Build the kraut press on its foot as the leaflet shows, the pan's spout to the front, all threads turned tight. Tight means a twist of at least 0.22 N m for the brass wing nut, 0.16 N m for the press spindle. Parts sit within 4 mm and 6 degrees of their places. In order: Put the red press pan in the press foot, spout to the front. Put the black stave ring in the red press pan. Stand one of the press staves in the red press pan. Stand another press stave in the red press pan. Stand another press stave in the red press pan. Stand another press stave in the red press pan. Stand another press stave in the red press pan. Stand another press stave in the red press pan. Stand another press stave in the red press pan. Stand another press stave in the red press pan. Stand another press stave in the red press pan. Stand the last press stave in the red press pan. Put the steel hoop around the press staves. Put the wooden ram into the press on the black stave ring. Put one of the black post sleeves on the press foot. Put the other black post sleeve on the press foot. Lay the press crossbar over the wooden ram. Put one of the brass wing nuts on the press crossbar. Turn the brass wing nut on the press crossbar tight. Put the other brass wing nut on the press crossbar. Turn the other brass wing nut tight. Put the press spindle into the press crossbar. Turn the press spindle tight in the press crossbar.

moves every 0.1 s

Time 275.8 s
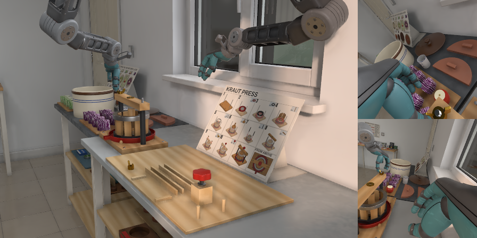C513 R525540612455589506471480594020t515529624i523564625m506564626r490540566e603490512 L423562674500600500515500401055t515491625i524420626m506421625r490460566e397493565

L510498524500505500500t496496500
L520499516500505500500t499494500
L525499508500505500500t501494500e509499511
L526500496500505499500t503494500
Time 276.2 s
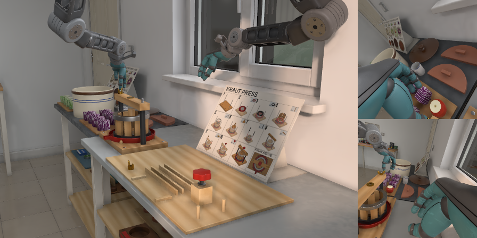C513 R525540612455589506471480594020t515529624i523564625m506564626r490540566e603490512 L431561680500600500508500400050t511486624i524420626m506421625r490460566e401492573

L522500487500505499500t504496500
L513501478500505500500t504498500
L503501475500505500500t505501500
L492502478500505500500
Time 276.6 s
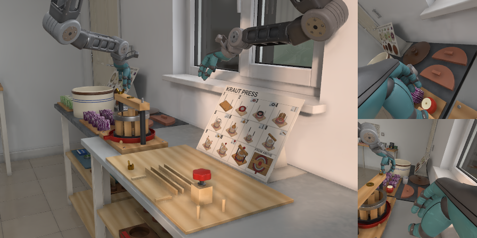C513 R525540612455589506471480594020t515529624i523564625m506564626r490540566e603490512 L436561671500600500500500400044t516480624i524420626m506421625r490460566e398493568

L484502483500505500500t502505500
L480502492500504500500t500506500
L480502500500504500500t498507500
L485501506500503500500
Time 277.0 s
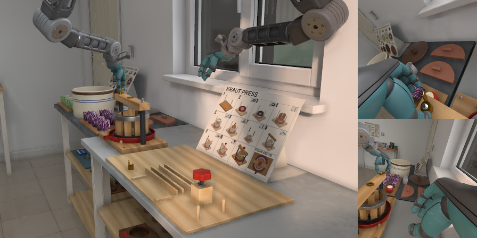C513 R525540612455589506471480594020t515529624i523564625m506564626r490540566e603490512 L429562669500600500494500400050t519486624i524420626m506421625r490460566e391491564

L490501507500502500500t496504500
L495501506t495501500
L497500504500501501500t494499500
L498499502t494497500
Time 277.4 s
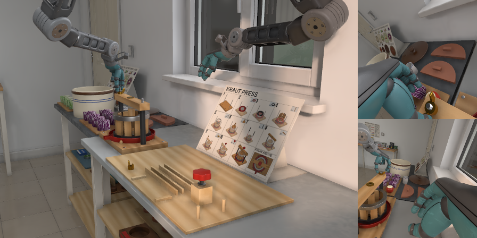C513 R525540612455589506471480594020t515529624i523564625m506564626r490540566e603490512 L427562670500600500492500400055t518491624i524420626m506421625r490460566e391490565

Lt494496500
Lt494495500
Lt494494500
Lt494494500
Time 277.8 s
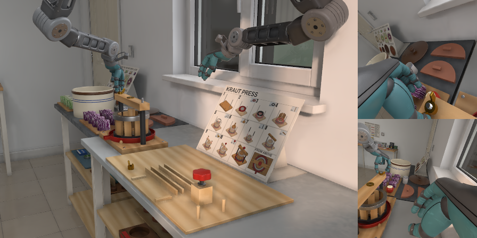C513 R525540612455589506471480594020t515529624i523564625m506564626r490540566e603490512 L427562670500600500492500400053t516489625i524420626m506421625r490460566e391490565

Lt494494500
Lt494494499
Lt494493499
hold
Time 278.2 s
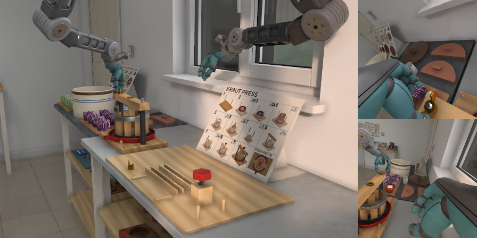C513 R525540612455589506471480594020t515529624i523564625m506564626r490540566e603490512 L427562670500600500492500400051t515487625i524420626m506421625r490460566e391490565

hold
L498499502t498497500i500506500m500506500
L498499500t500499500i500512500m500512500
L499500498i500513500m500512500
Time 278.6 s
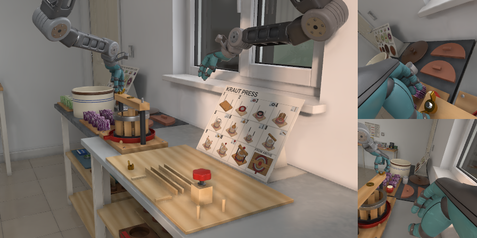C513 R525540612455589506471480594020t515529624i523564625m506564626r490540566e603490512 L427562669500600500492500400042t515487625i524429626m506430625r490460566e391490565

L500500497501501500500t500495499i499500499m500499499
L502501495t501483497i499501498m500500498r500500498
L502501494t502467492i498511496m499510495r500500497
L502501495t503463488i498517495m499517494r500500497
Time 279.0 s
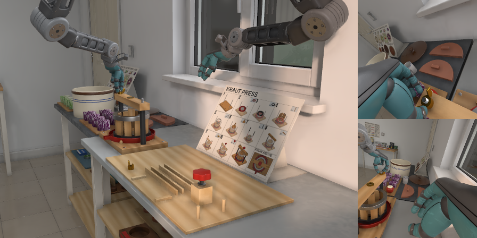C513 R525540612455589506471480594020t515529624i523564625m506564626r490540566e603490512 L428563666500600500492500400018t517470622i522438623m506437622r490460564e390490563

L502500497i499513497m499512496r500500497
L501498500t502474490i499509498m500508498r500500497
L501500500500501500500i499510498m500505500r500500497
Lt501484494i499508498m500502501r500500497
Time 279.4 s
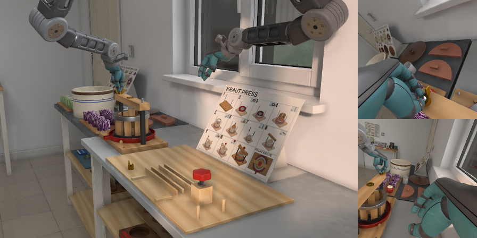C513 R525540612455589506471480594020t515529624i523564625m506564626r490540566e603490512 L428563665500600500491500400001t517461621i522442623m505448619r490460560e389491562

L501501501500502500500t500491497i500504499m500497503r500499497
L501501501500508500500t499498499i501501500m500493503r500499497
L501501501500515500500t499502501i501499501m501492503
L501502502500518500500t498505501i501497501m501494502r500499498
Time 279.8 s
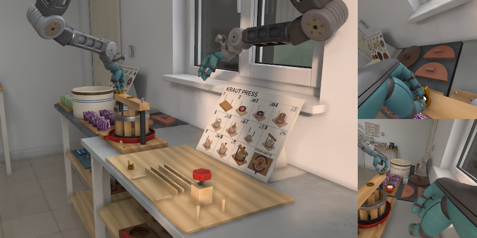C513 R525540612455589506471479594020t515529624i523564625m506564626r490540566e603490512 L429563665500600501477501403007t518464622i523442623m506441623r490458557e387488563

L500502501499519500500t498506501i501496501m500495502r500498499
L499502501499519500500t497501501i501499501m500501501r500499501
L498502501500519500500t497502501i501497501m500498501r500500503
L499501501500519500500i500502501m500502501r500501504
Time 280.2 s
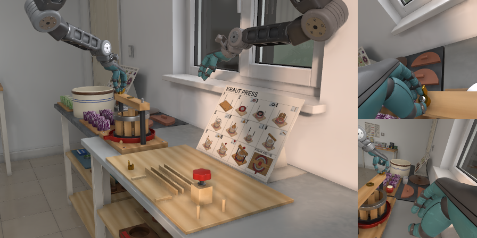C513 R525540612455589506471479594020t515529624i523564625m506564626r490540566e603490512 L429563666500600500452500412015t517468623i524438625m506439624r490457558e382482568

L499501501500519500500t498501501i500501501m500501501r500501504
L499500501500519500500t498501501i500502500m500501500r500501503
L499501500500519500500r500501503
L499501500500519501500t495500500
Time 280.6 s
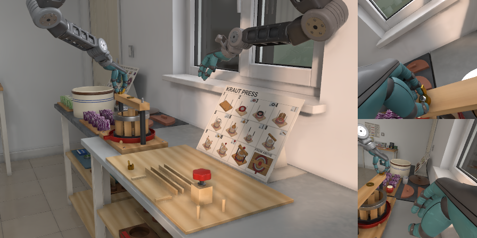C513 R525540612455589506471479594020t515529624i523564625m506564626r490540566e603490512 L429563666500600501430501428016t520470624i524437626m506440625r490459562e382479573

L500501500500519501500r500501502
L500501500499519500500t494500500
L500501500499520500500r500500501
L500501500500520500500i500499500m500496501r500500501
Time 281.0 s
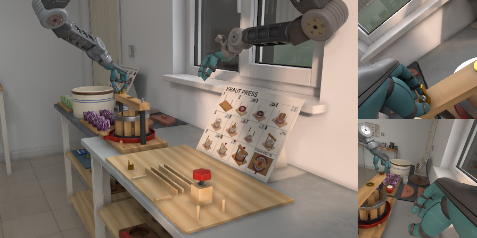C513 R525540612456589506471480594020t515529624i523564625m506564626r490540566e603490512 L429563666500600500414500450017t521471625i523437626m506439625r490460564e385479577

L500501499500520500500
L500501499500519500500m500497500
L501501499500519500500
L501501499500519501500
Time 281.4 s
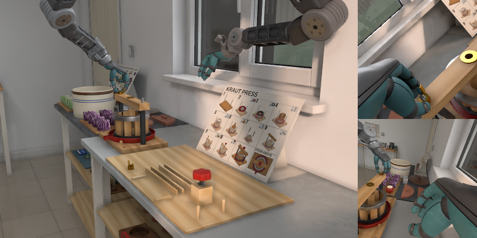C513 R525540612455589506471479594020t515529624i523564625m506564626r490540566e603490512 L429563667500600501403501474020t523470624i522435626m506436625r490460564e391479582

L501501499499519501500
L500501499499513500500
L500501498i502501499
hold
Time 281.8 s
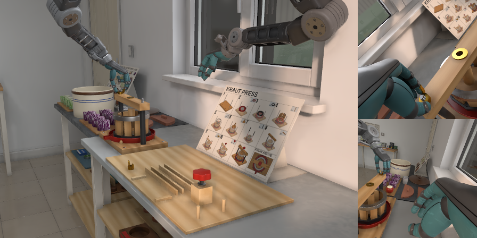C513 R525540612455589506471479594020t515529624i523564625m506564626r490540566e603490512 L429563667501600501401501488020t524470624i522435626m506436625r490460564e395478587

hold
L500501498500498500500
L500501498500494500500
L499500498500489500500e488499491
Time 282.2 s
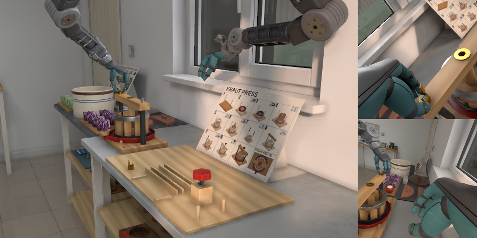C513 R525540612455589506471479594020t515529624i523564625m506564626r490540566e603490512 L429563667500600501402500481020t523470624i522435625m506436625r490460564e394479586

L499500498500486500500
L499497499500488500500
L500491499500492500500
L502480497
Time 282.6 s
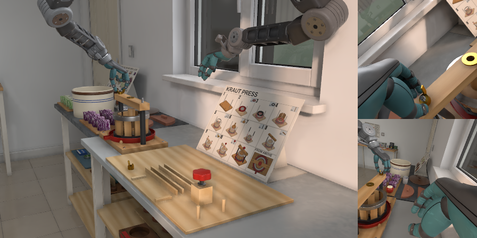C513 R525540612455589506471480594020t515529624i523564625m506564626r490540566e603489512 L429561666500600501406500466022t518472625i523433626m506436625r490460564e389478582

L505472493r500500501
L512478481500499500500t498501499i500501499m500498500
L521489470500498499500t500504500i500496500m500496500r500500501
L526498459500498499500t500506500i500494500m500494500r500500501
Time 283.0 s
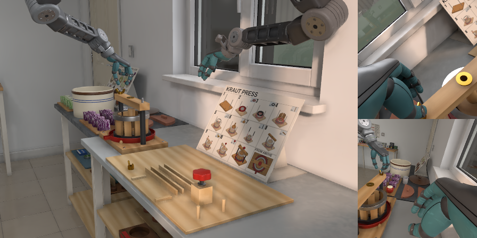C513 R525540612455589506471480594020t515529624i523564625m506564626r490540566e603489512 L436554657500600501406500465026t515473624i524432625m506433625r490460565e380475575

L526500454500498500500t500505500
L522501450500498500500
L519501448500498499500e478488479
L516501447500498499500
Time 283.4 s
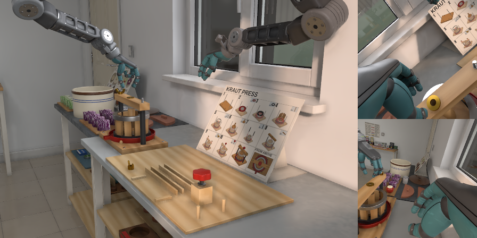C513 R525540612455589506471480594020t515529624i523564625m506564626r490540566e603489512 L445554635500600501408500462033t515477624i524429625m506429625r490460566e371472565

L513501446499497500500
L511502445
L510503446500498499500
L509507446500498499500
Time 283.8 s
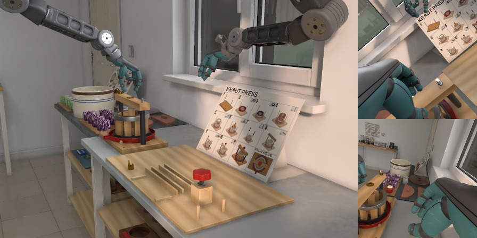C513 R525540612455589506471480594020t515529624i523564625m506564626r490540566e603490512 L450555612500600501409501459033t515477624i524429625m506429625r490460566e364467556

L508512446500498500500
L507518448500498500500
L507522450500498500500
L506528452500498500500
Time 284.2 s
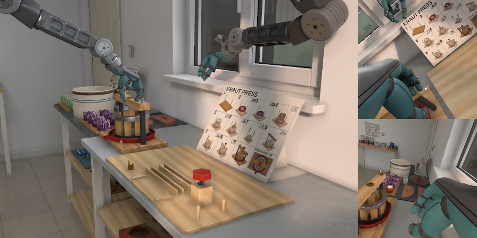C513 R525540612455589506471480594020t515529624i523564625m506564626r490540566e603490512 L453562591500600501410500456033t515477624i524429625m506429625r490460566e363469544

L505532455500498500500
L504534456500498500500
L504534456500498500500
L504535456
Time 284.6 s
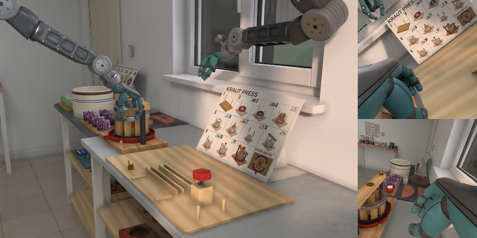C513 R525540612455589506471480594020t515529624i523564625m506564626r490540566e603490512 L455577572500600501412501453033t515477624i524429625m506429625r490460566e367476529

L503535456500498500500
L503535456500498500500
L503535456
L503535460500499500500
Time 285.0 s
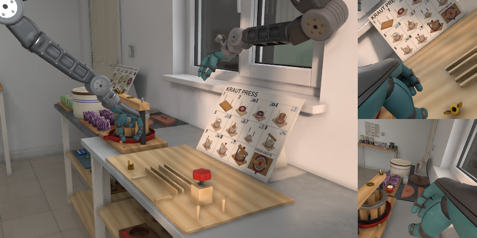C513 R525540612455589506471480594020t515529624i523564625m506564626r490540566e603490512 L457591554500600501413501451033t515477624i524429625m506429625r490460566e376481514

L503534466500498500500
L502529478
L501521491
L499511499
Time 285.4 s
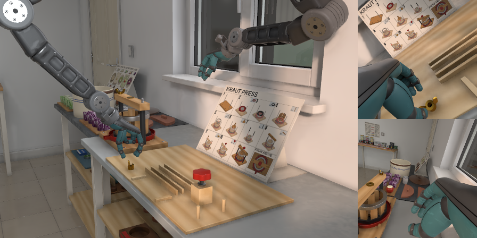C513 R525540612455589506471480594020t515529624i523564625m506564626r490540566e603490512 L457602546500600501414501450033t515477624i524429625m506429625r490460566e385485507

L500504500
hold
hold
L500504500499500501500
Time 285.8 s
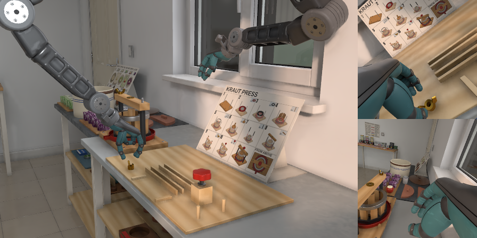C513 R525540612455589506471480594020t515529624i523564625m506564626r490540566e603490512 L457603546500600501414501450033t515477624i524429625m506429625r490460566e385486508

L501508499
L502515499
L502519498500499500500t500495500i500504500m500504500
L500517500
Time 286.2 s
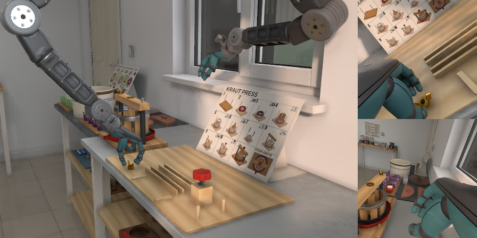C513 R525540612455589506471480594020t515529624i523564625m506564626r490540566e603490512 L458609545500600500414500449028t515475624i524431625m506431625r490460566e389489509

L500512500t500495500i500504500m500504500
L499506501t500496500i500504500m500504500
Lt500496500i500504500m500504500
Lt500496500i500504500m500505500
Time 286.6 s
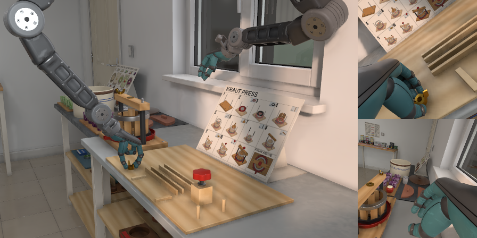C513 R525540612455589506471480594020t515529624i523564625m506564626r490540566e603490512 L458612545500600500414500449018t515470624i524436625m506436625r490460566e391491510

L500500500t500496500i500504500m500505500
Lt500501500i500504500m500505500
Lt500497499i500501500m500501499
Lt501490497i499502499m500502498r500500498
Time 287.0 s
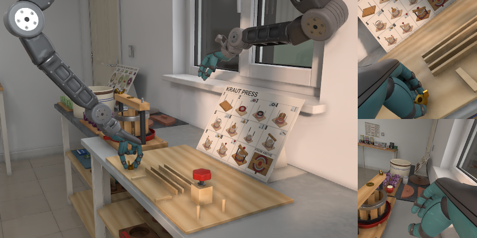C513 R525540612455589506471480594020t515529624i523564625m506564626r490540566e603490512 L458612545500600500414500449016t515470624i524438625m506439625r490460566e391491510

Lt502483495i499504498m500504497r500500497
Li499506498m500506498r500500497
Li499508498r500500497
Lt501487496m499507498r500500497
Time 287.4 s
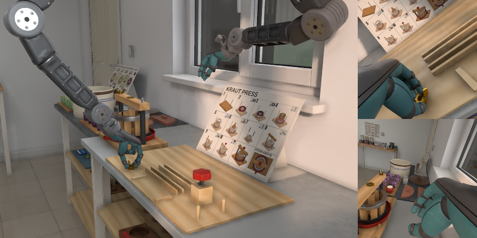C513 R525540612455589506471480594020t515529624i523564625m506564626r490540566e603490512 L458612545500600500414500449013t516467624i524437625m506439625r490460562e391491510

Lr500500497
Lr500500497
hold
L500499500r500499497
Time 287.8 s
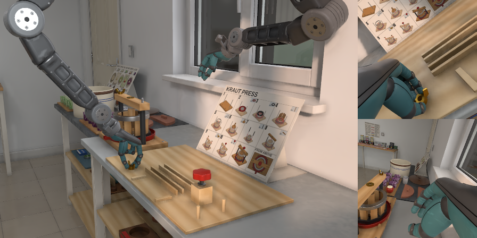C513 R525540612455589506471480594020t515529624i523564625m506564626r490540566e603490512 L458612545500600500414500449013t515467624i524437625m506440625r490460559e391491510

L500492500t500491497i499506498m501503498
L500483502500499500500
L501475510500495500500r500499499
L502469520500490500500
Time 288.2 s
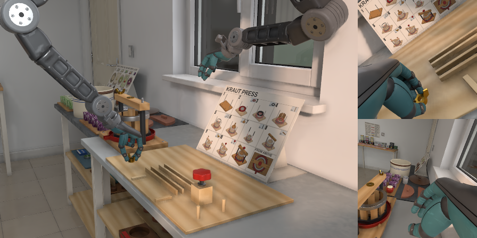C513 R525540612455589506471480594020t515529624i523564625m506564626r490540566e603490512 L458604548500600500417500445014t515467624i524438625m507439625r490458556e388488507

L503465530500485500500
L503463537500482500500
L503462541500481500500r500499500
L503462541500480500500t501488497i499506498m499505499
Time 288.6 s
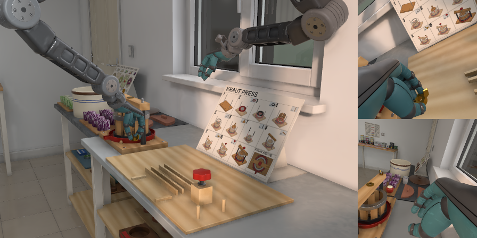C513 R525540612455589506471480594020t515529624i523564625m506564626r490540566e603490512 L459588564500600499433499425014t515467624i524438625m507439625r490457556e391485498

L504462540500480500500i499507498e534502474
L504462540501480500500t501487496m499506498e540505477
L503461540501480501500i498508497m500506497e535507487
L503461541500480501500t501486495i498509497m500507497e524510500
